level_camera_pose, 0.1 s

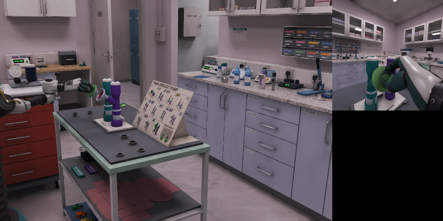R -448 381 1907, 73 54 43, 68 -62 -38, 15, tips 15 30 124, 24 60 126, 6 61 125, -10 40 66, -21 39 59. Base. Camera 613, 0 26 97, 100 0 0
R388595727573554543568438462015t500500500i500500500m500500500r500500500l500500500 B500500500

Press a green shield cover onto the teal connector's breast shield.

R388595727573554543569439461000t502524492i498487496m499490496r500500497l501500497
